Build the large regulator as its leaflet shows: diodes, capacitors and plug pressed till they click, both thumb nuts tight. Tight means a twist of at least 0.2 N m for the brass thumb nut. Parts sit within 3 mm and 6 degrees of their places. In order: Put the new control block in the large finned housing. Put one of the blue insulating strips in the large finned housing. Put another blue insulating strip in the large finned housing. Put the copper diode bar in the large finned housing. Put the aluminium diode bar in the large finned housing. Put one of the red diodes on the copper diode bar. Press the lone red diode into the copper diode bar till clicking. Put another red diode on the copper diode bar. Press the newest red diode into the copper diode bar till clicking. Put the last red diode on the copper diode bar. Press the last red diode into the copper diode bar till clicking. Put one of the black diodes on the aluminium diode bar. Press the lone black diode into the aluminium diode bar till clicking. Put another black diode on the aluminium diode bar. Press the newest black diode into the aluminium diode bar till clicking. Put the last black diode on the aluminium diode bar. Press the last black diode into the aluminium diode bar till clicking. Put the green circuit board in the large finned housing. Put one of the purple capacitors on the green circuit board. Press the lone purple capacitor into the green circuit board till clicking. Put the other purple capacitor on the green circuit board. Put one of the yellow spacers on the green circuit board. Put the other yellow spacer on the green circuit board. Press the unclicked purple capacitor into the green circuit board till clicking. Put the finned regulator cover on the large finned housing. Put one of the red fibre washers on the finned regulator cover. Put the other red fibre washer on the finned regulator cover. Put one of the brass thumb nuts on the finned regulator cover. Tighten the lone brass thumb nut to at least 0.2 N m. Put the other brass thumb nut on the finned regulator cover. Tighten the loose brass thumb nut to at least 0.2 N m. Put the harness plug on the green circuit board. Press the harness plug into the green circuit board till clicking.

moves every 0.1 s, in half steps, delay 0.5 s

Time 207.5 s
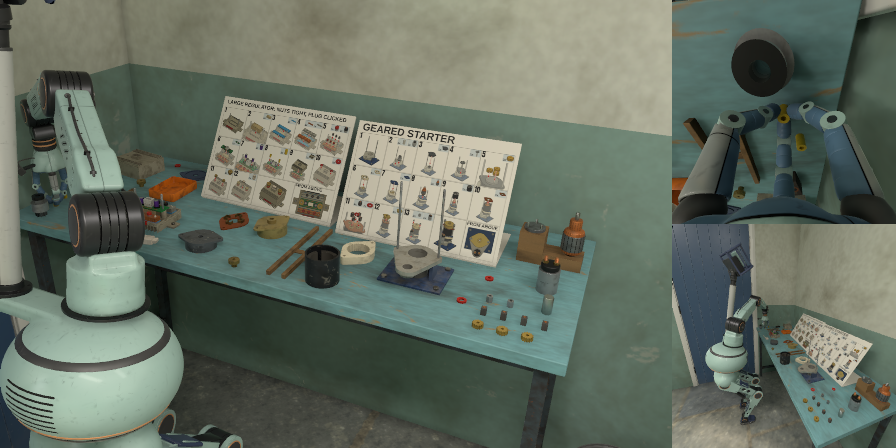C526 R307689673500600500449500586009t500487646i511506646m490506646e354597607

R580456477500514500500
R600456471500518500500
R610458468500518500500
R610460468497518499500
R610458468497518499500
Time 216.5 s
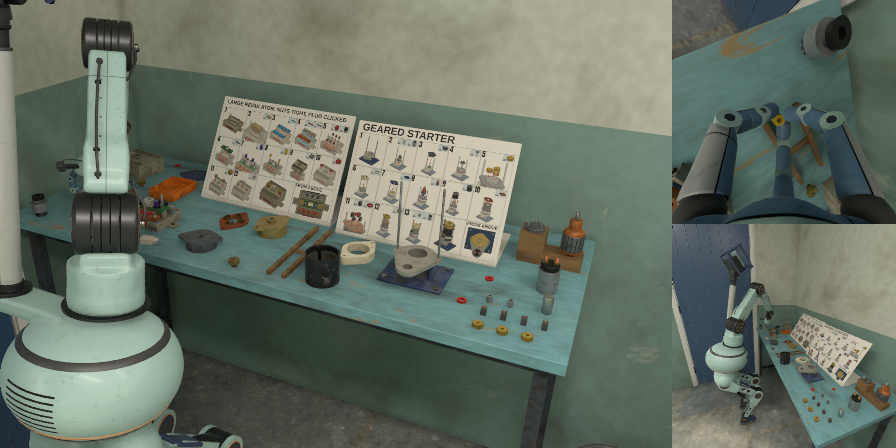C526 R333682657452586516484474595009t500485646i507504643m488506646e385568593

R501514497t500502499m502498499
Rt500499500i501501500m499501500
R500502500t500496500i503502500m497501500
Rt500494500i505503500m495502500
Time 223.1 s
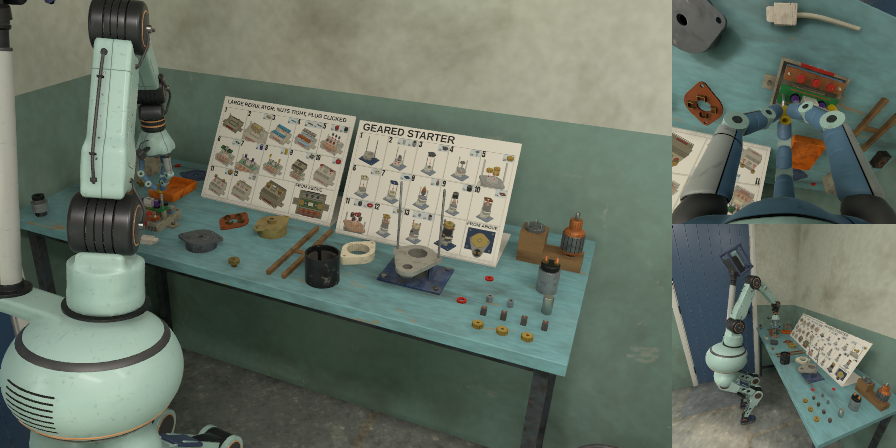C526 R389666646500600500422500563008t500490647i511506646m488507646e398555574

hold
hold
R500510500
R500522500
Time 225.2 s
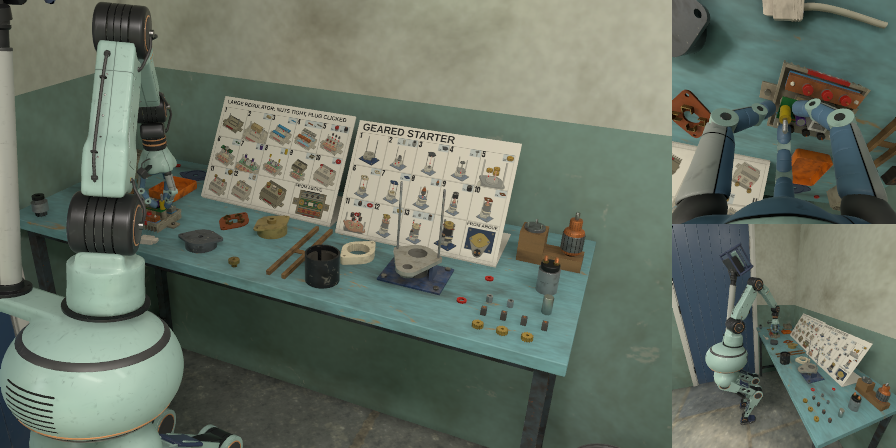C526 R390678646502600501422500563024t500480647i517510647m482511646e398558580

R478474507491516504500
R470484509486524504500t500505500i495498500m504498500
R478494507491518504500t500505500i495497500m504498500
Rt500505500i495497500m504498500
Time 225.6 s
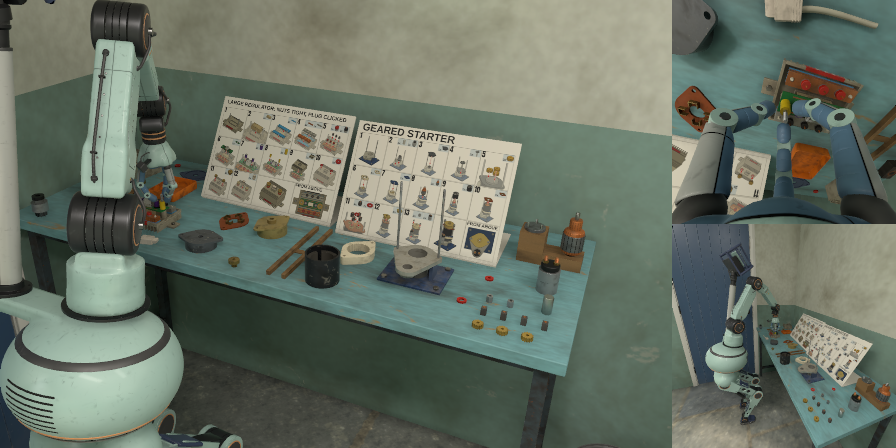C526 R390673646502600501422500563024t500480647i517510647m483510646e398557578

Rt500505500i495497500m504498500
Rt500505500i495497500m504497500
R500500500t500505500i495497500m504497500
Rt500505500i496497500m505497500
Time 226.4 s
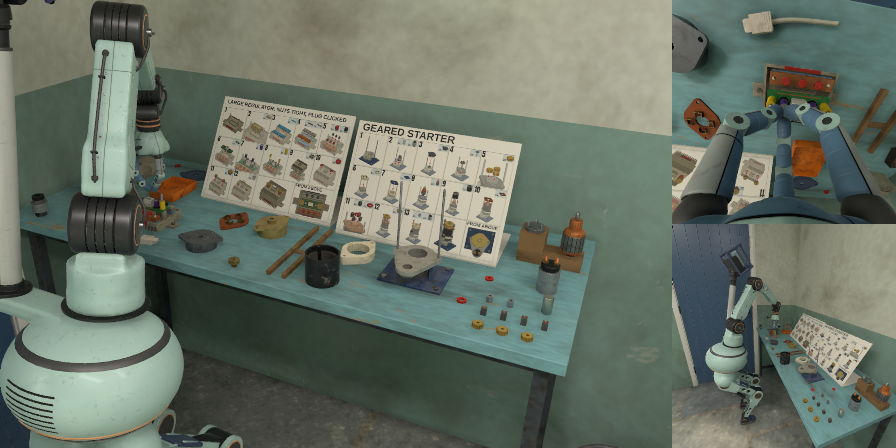C526 R384667647498600494432503573003t500491647i507505647m491505647e397558579

R499528498m506497497
R500526500
R500520500
R500516500
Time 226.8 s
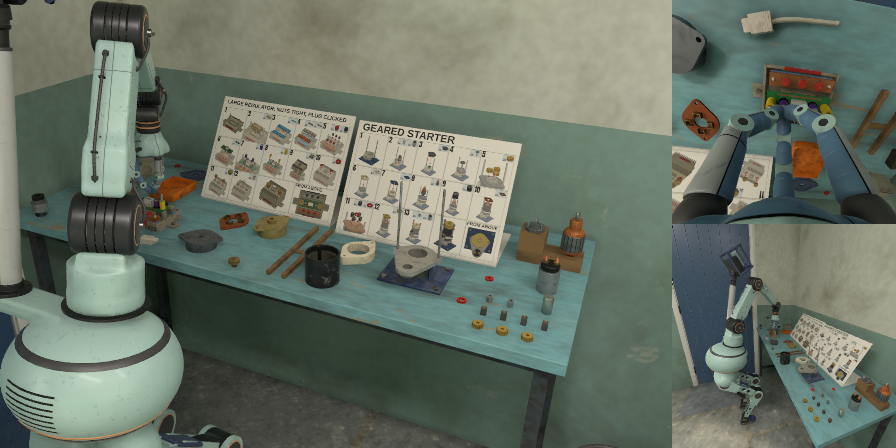C526 R384669646498600494432503573000t500493648i506504648m493504648e397558579

R499518498
R499522498i493496496
R499524498
Rt500506497
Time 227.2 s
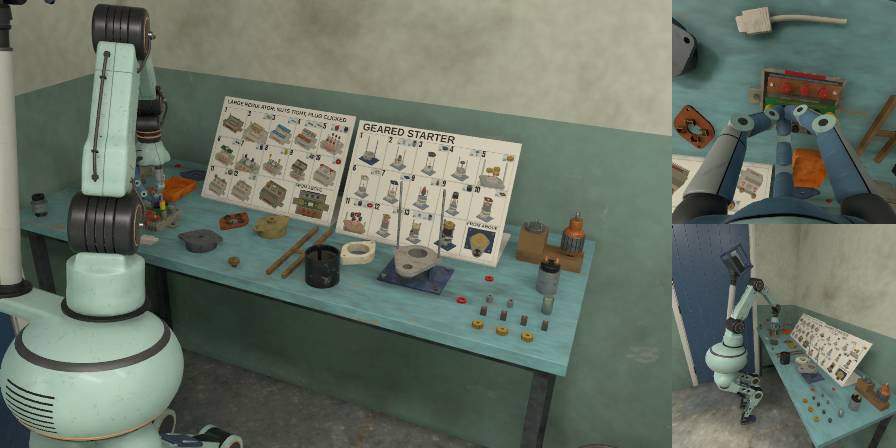C526 R384675646498600494432503573000t500493647i506504648m493504647e397559582

Rt500508496i489494494m505498499
hold
Rt500509496
R501518497i488495494m505497499
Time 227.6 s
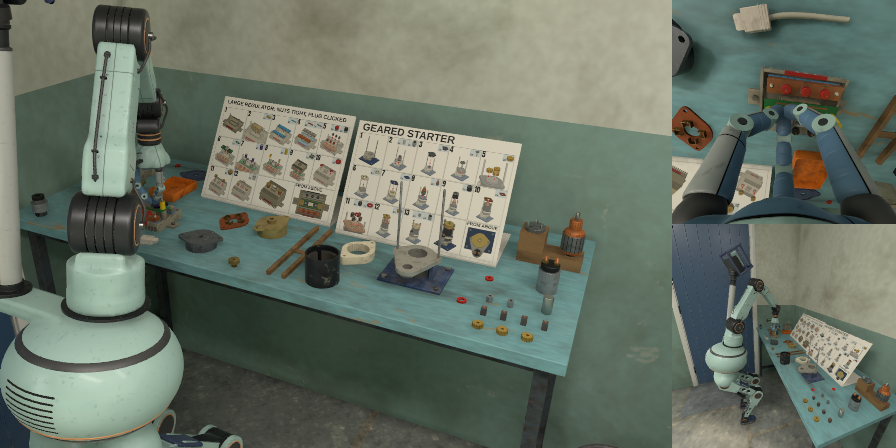C526 R384676646498600494432503573000t500492648i507503648m496502644e397560583

R501498497
R498474497
R499454498t500509496i489494493m507496497
R500448500t500510495i488493492m509495495
R500466500t500511494i487492491m510494494
Rt500511494i486492491m511493493
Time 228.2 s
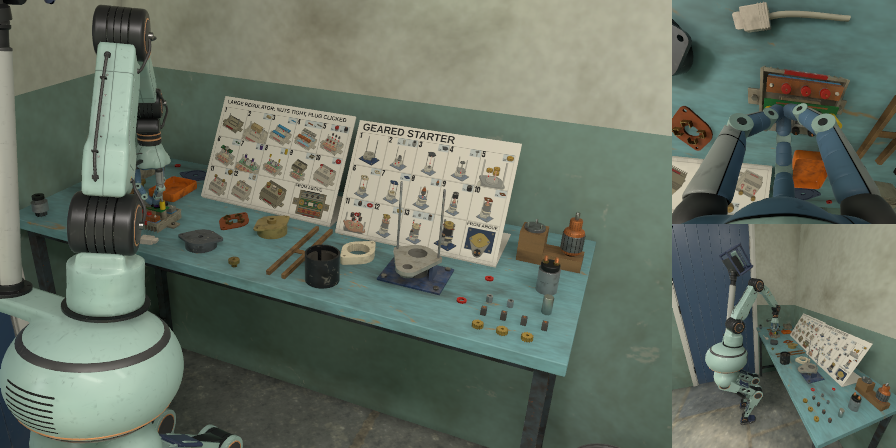C526 R384676646498600495432502573000t500492648i507503648m496502644e397560583

R500498500
Rt500511494
R501502502t500506497i493496496m504498498
R503514508t500505497i494496496
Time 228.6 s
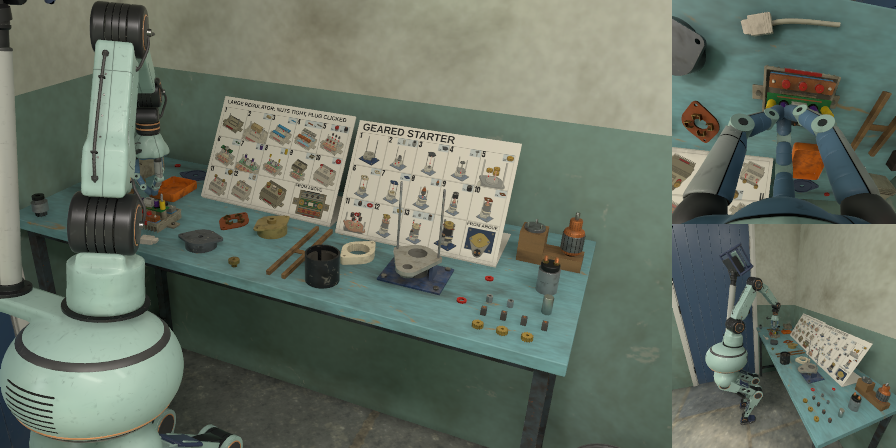C526 R384668646498600494432503573000t500493648i506504648m494503646e397557579

R505526511
R504534509m504498498
R502534503
R500528500
R499522498
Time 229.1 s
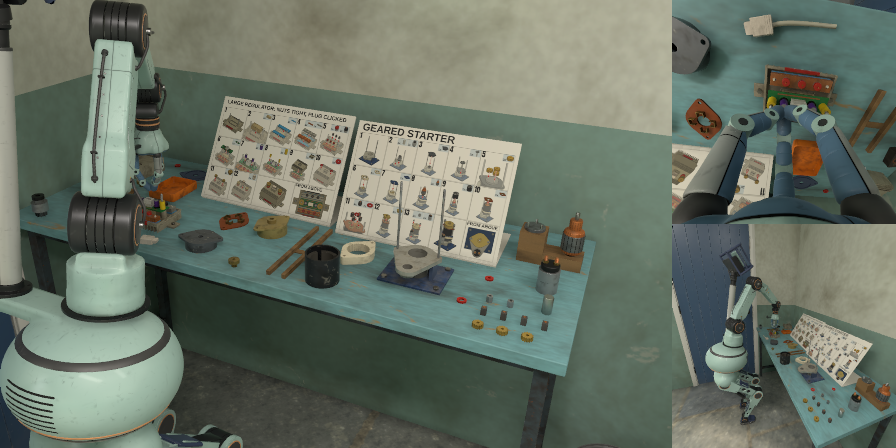C526 R384666646498600494432503573000t500493648i506504648m494503646e397557578

R500520500t500506497i492494495m506497497
R502520499t500505498i494495496m504499499
R500526500t500508496i490494494m507497497
R500530500t500510494i487492491m510495494
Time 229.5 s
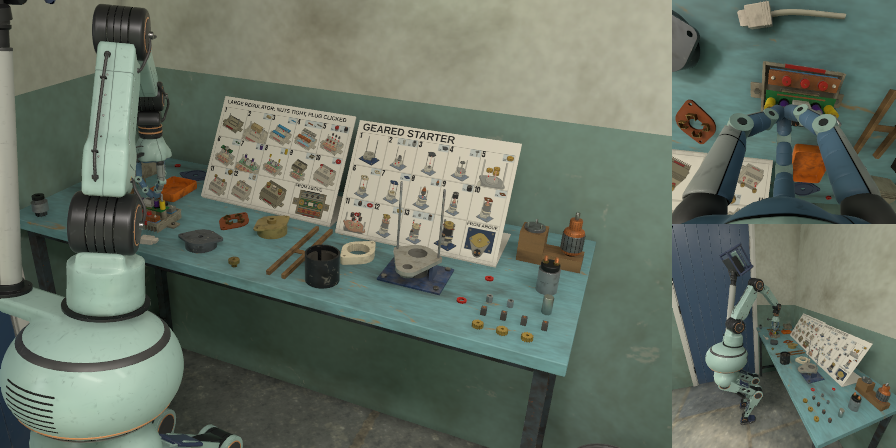C526 R385673648498600494432503573000t500493647i506504648m494504646e397560583

hold
Rt500511495i486493492m510495495
R502528499
Rt500511495
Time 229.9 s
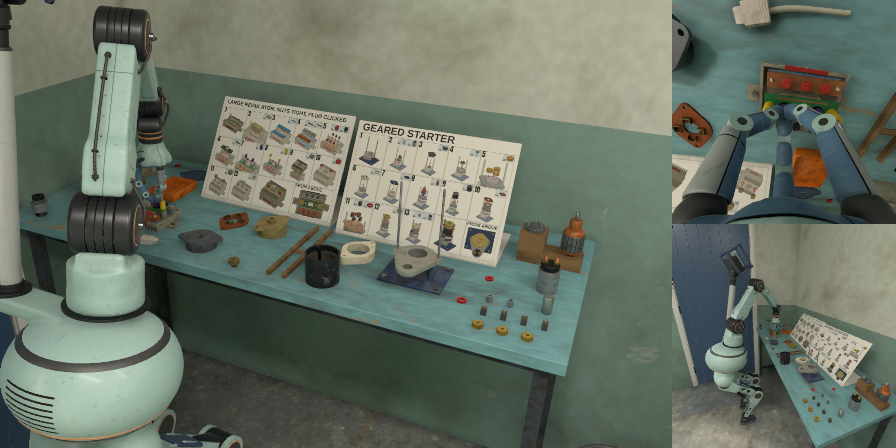C526 R385675648498600494432503573000t500493647i507503648m495503645e397561584

hold
R500506500
R500476500
R500448500t500511495m511493495
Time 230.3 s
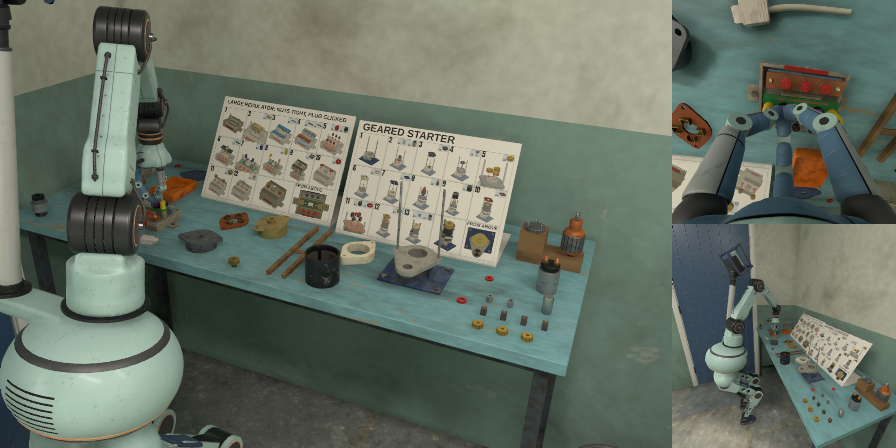C526 R385676648498600495432503574000t500493647i507502647m495503644e397561584

R502428499m511493494
R500448500
R498478501
hold
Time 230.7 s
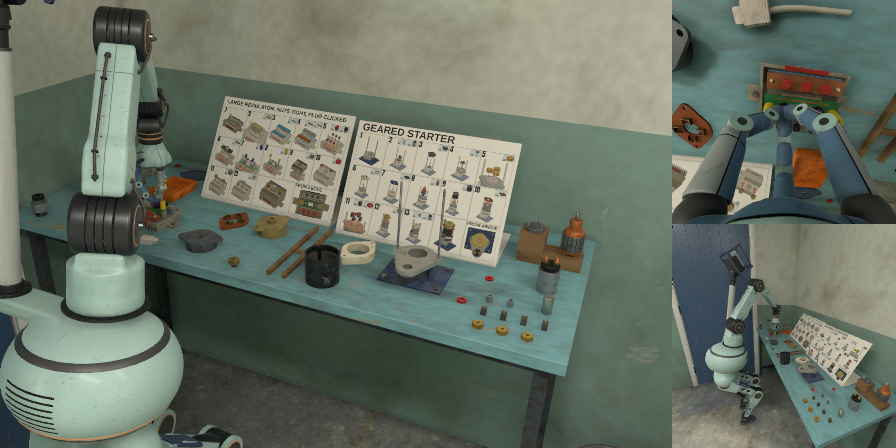C526 R385675648498600494432503574000t500493647i506503647m495504645e397561584

Rt500511494
Ri486493492m510494494
Rt500505497i493496496m503498498 B501502500
B502506500
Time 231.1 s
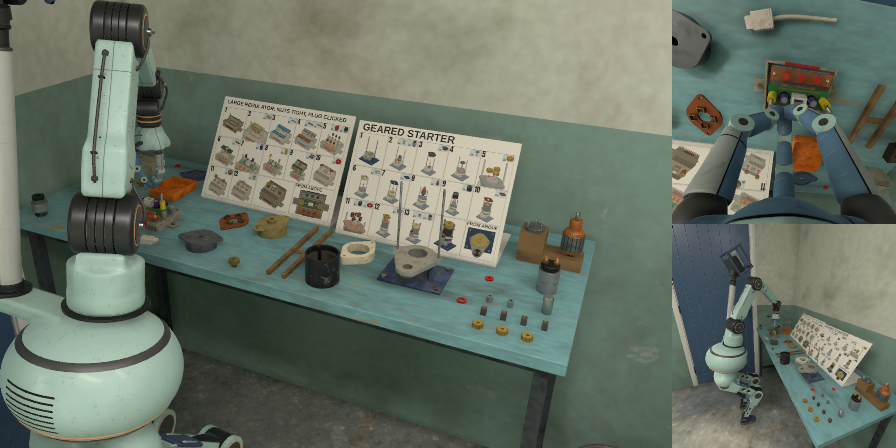C526 R385664648498600494432503573000t500493647i506503648m495504646e397557578

B503511500
Rt500505497 B504516500
Ri494496496 B505521500
B507526500
B508529500
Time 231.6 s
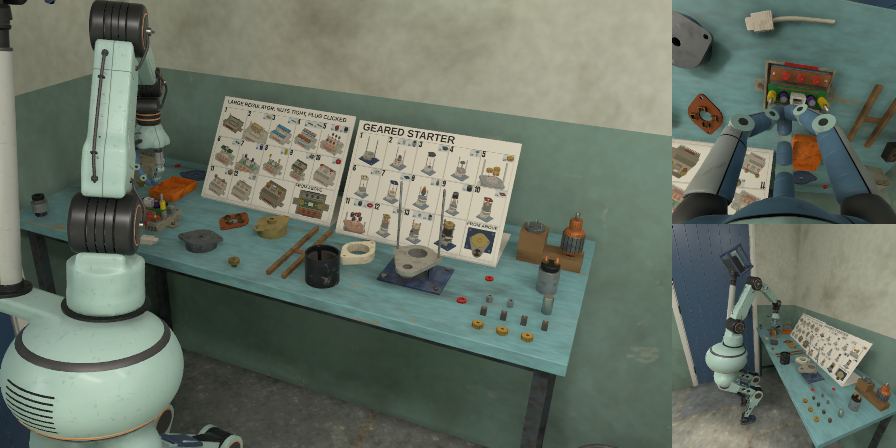C526 R385663648498600494432503573000t500493647i507504648m495504646e397557578

B508531500
B509533500
B509535500
B510537499
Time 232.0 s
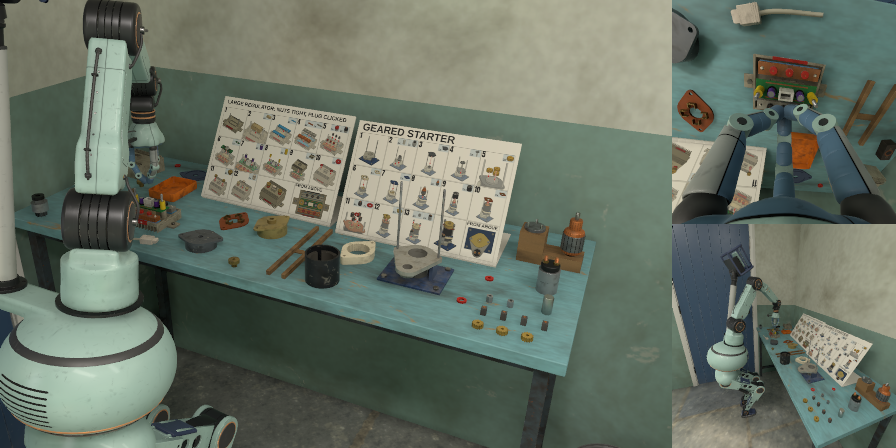C526 R381663651498600494432503573000t500493647i507504648m494504646e392557583

B510537499
B509535500
B509534500
Rt500504497m503498498 B509532500
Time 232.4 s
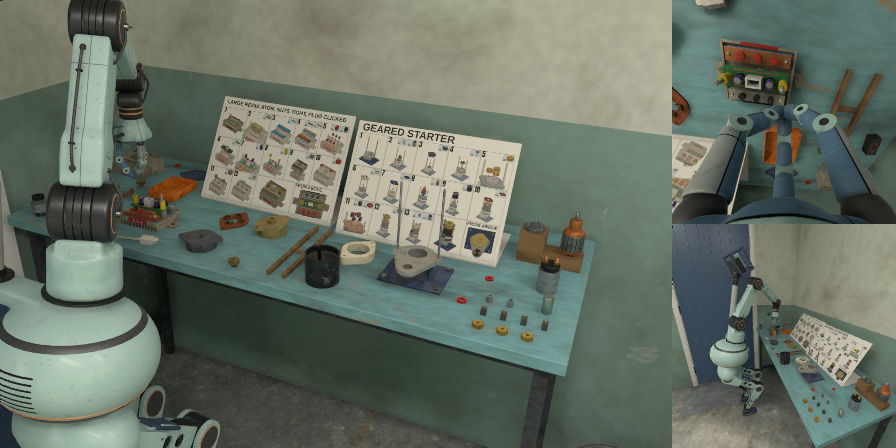C526 R369663661498600494432503573000t500493647i507503648m494504646e381557592

Ri494497496 B508529500
B506525500
Rt500505498 B505521500
R502500499i494497497 B505517500
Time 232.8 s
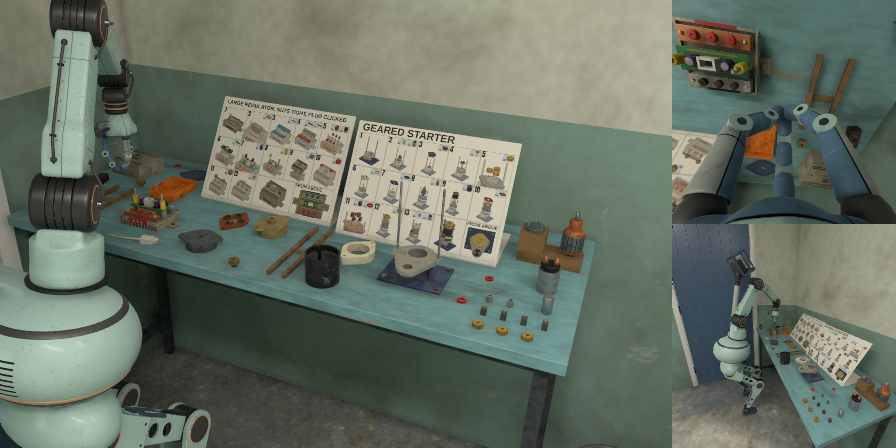C526 R356664672498600494432503573000t500493647i507503648m494504646e369557602

B504512500
B502507500
hold
hold
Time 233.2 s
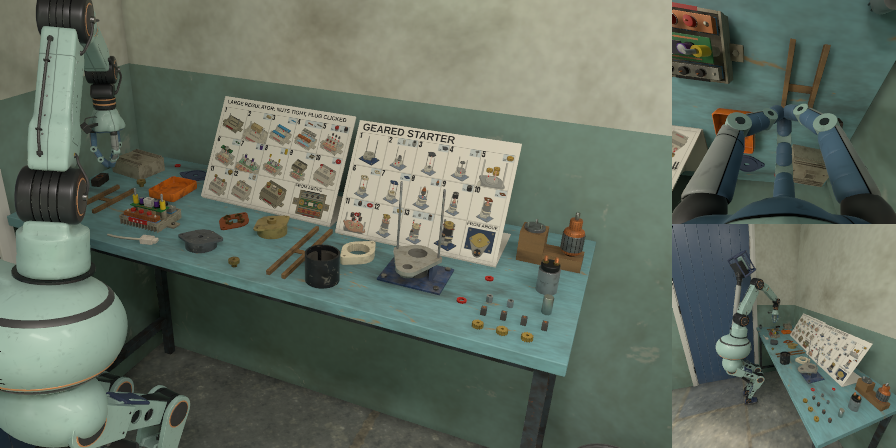C526 R346663681498600494432503573000t500492646i507503647m494504646e359557611

hold
hold
hold
hold
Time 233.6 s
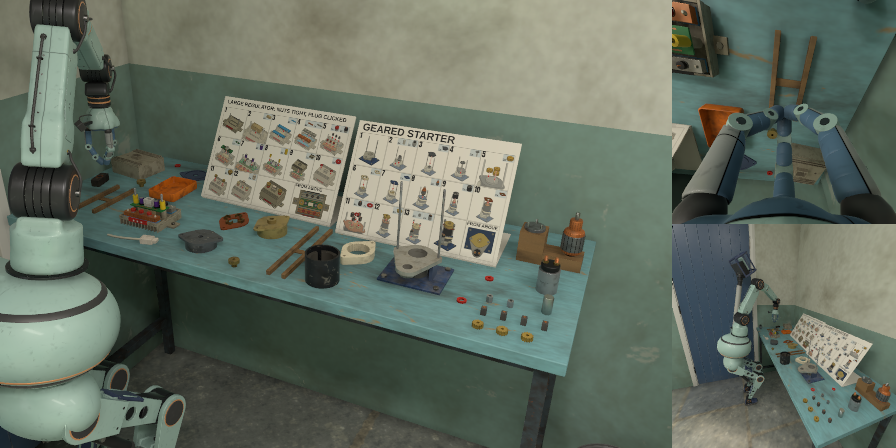C526 R342664685498600494432503573000t500493647i507504647m494504646e354557615

R502484511t500504498
R504472528500498500500t500499499i499500498m499501500
R508488561502494499500t500489500i509505500m490506501
R512512592504490500500t500485499i516510499m484510501
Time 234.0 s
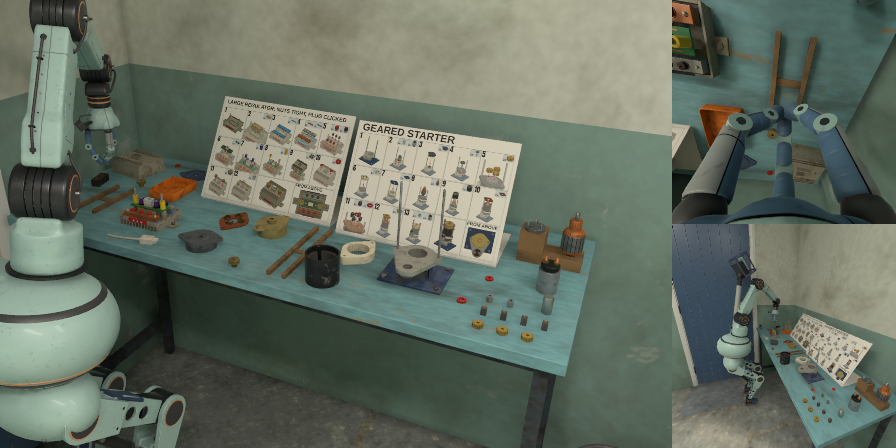C526 R342663684498600494432503573000t500493647i507504647m494504646e354557615

R512526611504488500500t500483500i516509500m484509501
R512528611504488500500m490506500
R513528613504490500500i505503500
R514528615506490498500i501501500m499500500
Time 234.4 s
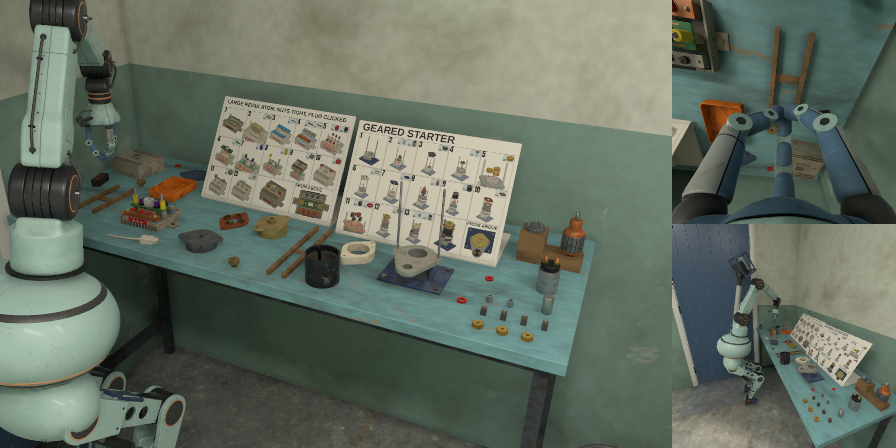C526 R342660687498600494432503573000t500492647i507504647m494504646e354557615

R515528612506488498500
R514530607506488498500
R509538584506492498500t500501500
R505540556504494500500
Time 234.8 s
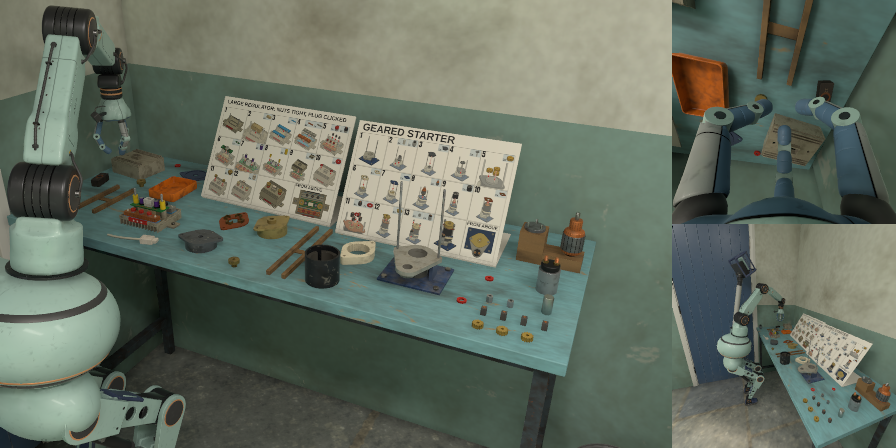C526 R345664709499600496426502567035t500475646i522512647m478513647e353569632

R504526528
hold
hold
hold
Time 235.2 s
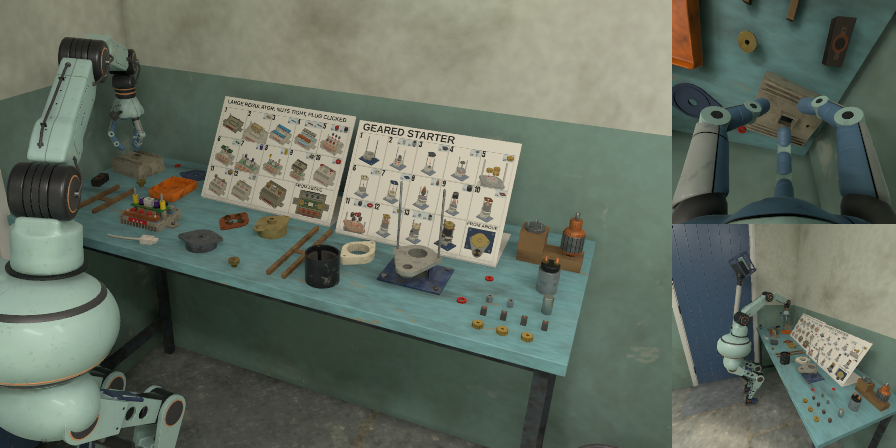C526 R348670733500600498421501561038t500473646i523513647m477514647e352591649

R497512499500498500500
R497520499500494500500
R496524498500492500500
R496522498502494499500
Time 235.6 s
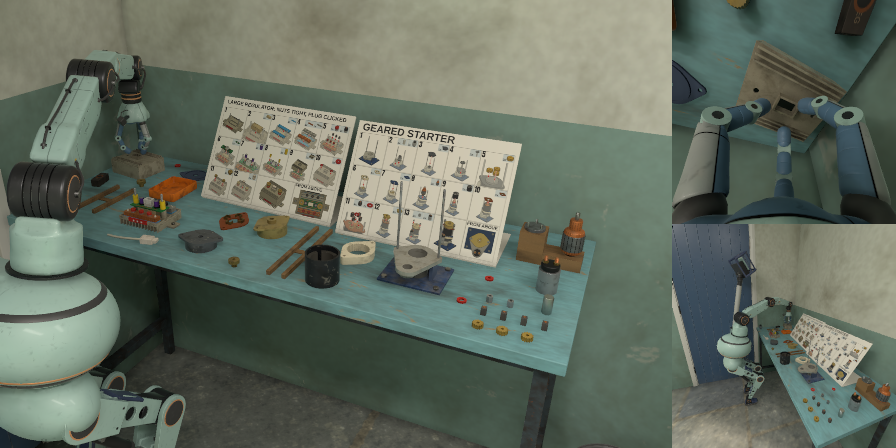C526 R348675741500600500419500559037t500474646i523513647m477513647e351602655

R497514499
hold
hold
Rt500505500i496498500m504498500
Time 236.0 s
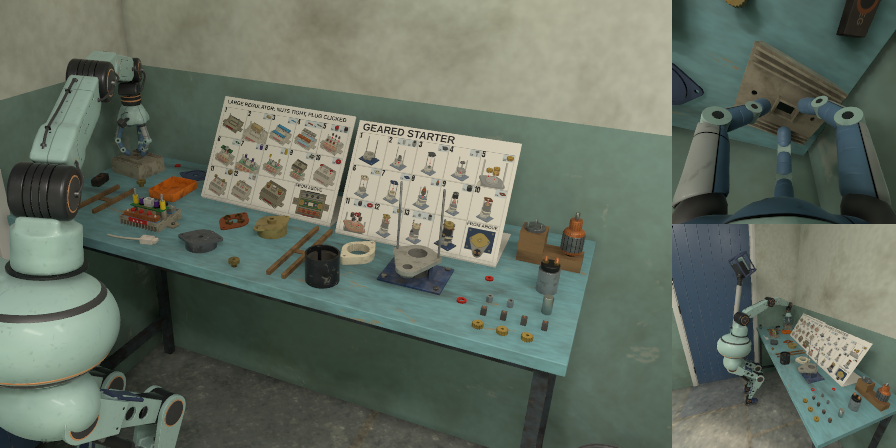C526 R348677741500600500418500557037t500474646i523513647m477513647e351602655

hold
hold
Rt500499500i497498500m504498500
Rt500499500i497498500m504498500
Ri496498500m499500500
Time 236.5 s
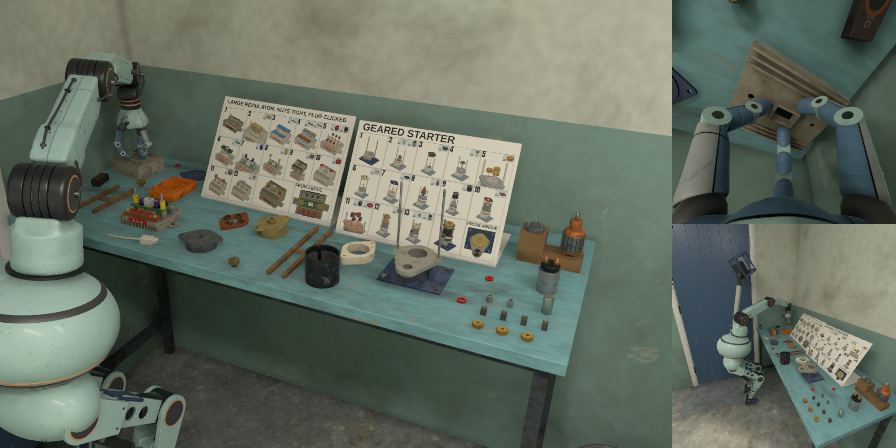C526 R347680740500600501416500555036t500474646i523513646m477513646e351602655

Rt500503499i497498499m504498499
Rt500510497i489494495m511494495
Rt500516493i483490490m519490490
Rt500516493i481490489m520489489
hold
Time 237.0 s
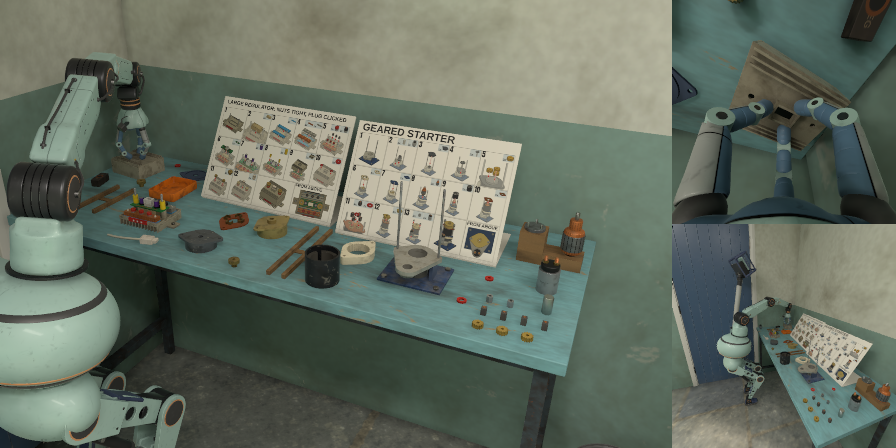C526 R347679740500600501416500555028t500477647i519510646m481511647e351602655

hold
R500486500
R501462497
R505430485
R509404470
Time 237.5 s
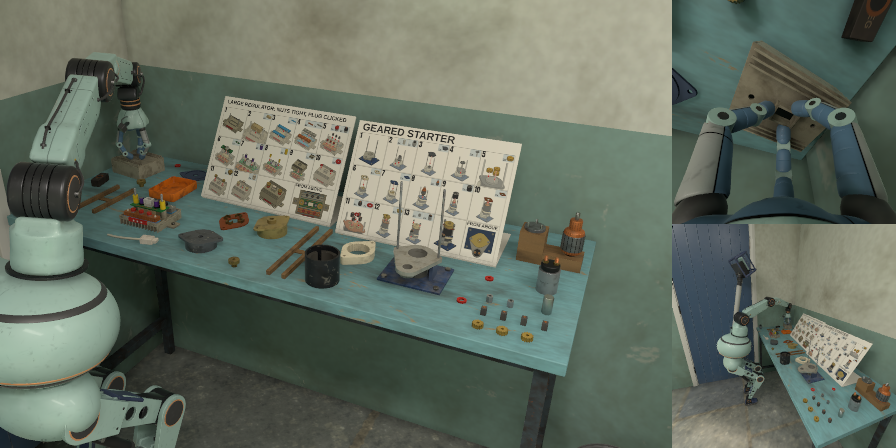C526 R348680740500600501416500555023t500480645i517508645m483509645e351602655

R514394458
R516400451t500511495i481492490m520492490
R520420442498498501500
R525440427497496499500
R532462408497496499500
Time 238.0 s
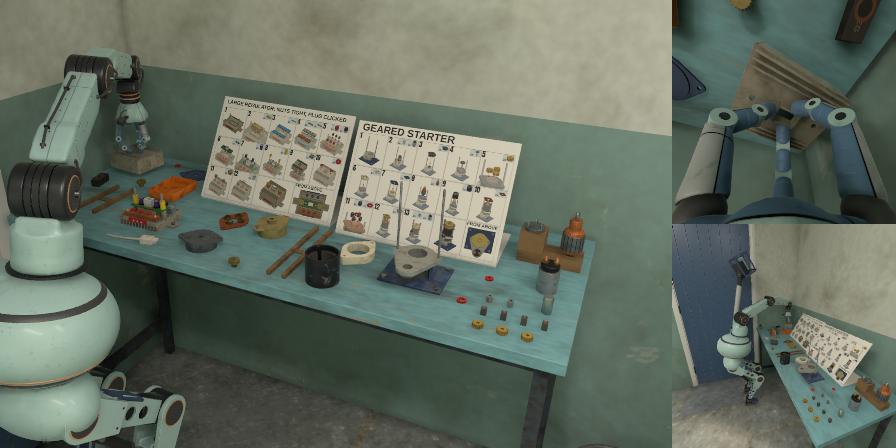C526 R348672739500600501416500555022t500482645i517508645m483509645e351597653

R536482396500494500500
R538494392500494500500i480493490
R537496388497494499500
R537496391497494499500
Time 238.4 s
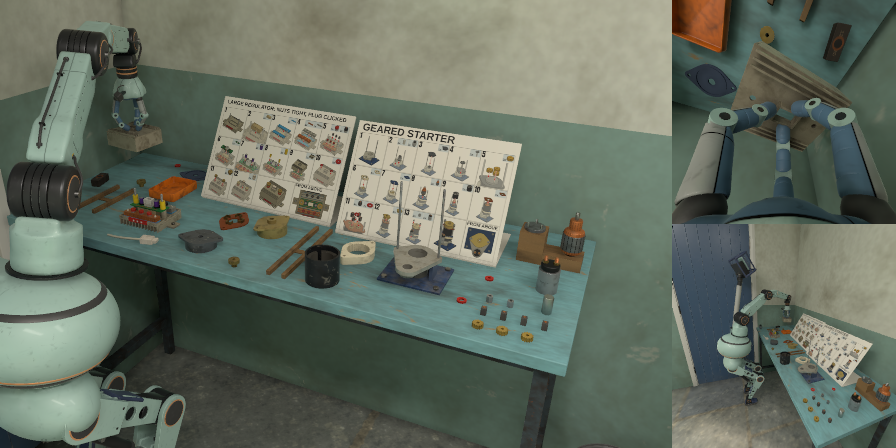C526 R352652729500600501416499554022t500482645i517508645m483509645e354580642

R537496391500494500500
R537496388500494500500m521493489
R537498388497494499500
R539500390497492499500
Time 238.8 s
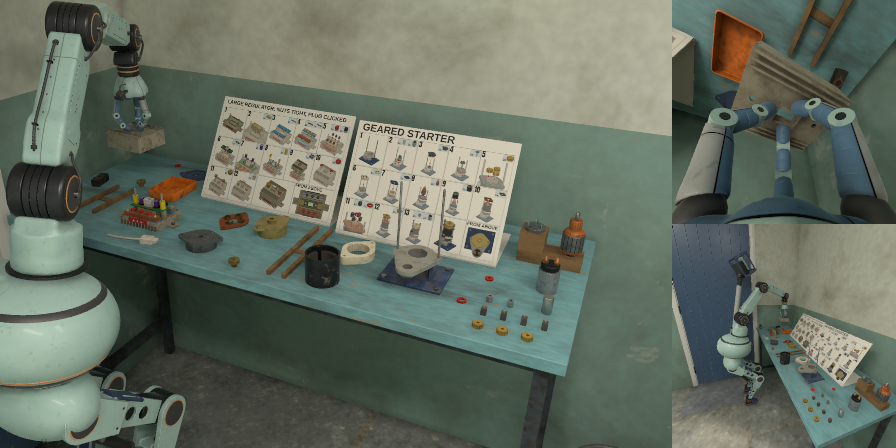C526 R359647707500600501414499551022t500482645i517509645m483509646e358563623

R539502390
R536514396499496498500i479494489
R532530406
R520540439
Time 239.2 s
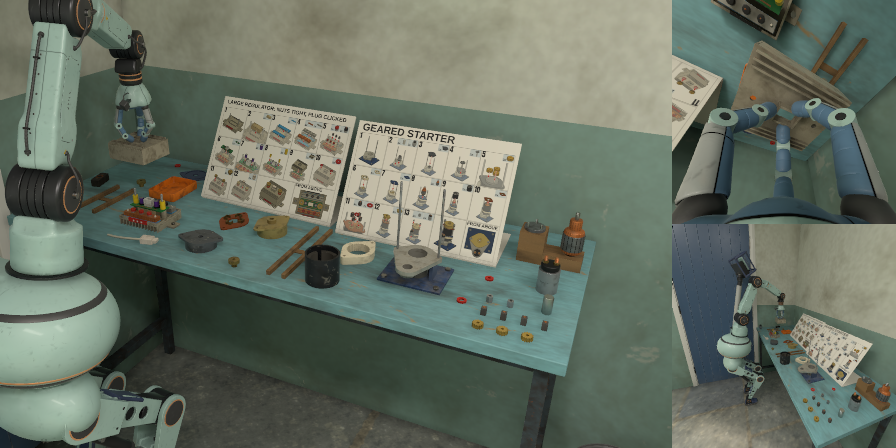C526 R368647683500600502412499547022t500482645i517509645m483509646e360552603

R510542472
R505526492
R501508497
hold
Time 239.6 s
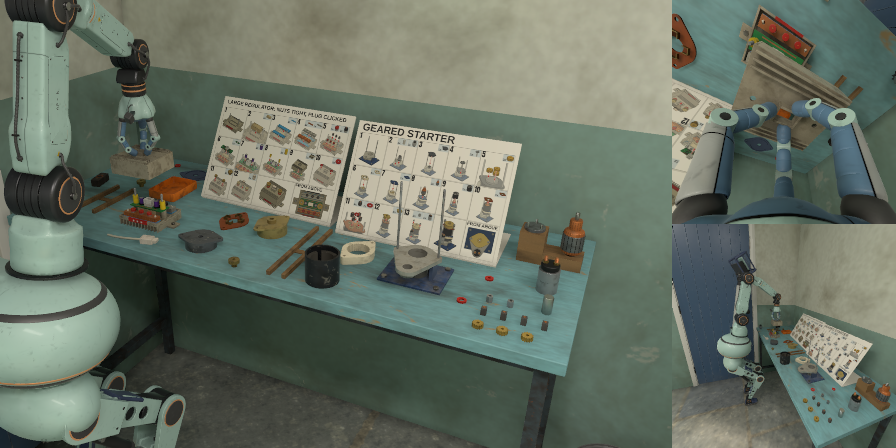C526 R375648662500600502410499544022t500482645i517509645m483510646e358546584

R500498500m522493488
R501500502
R503516501499500503500
R503530498
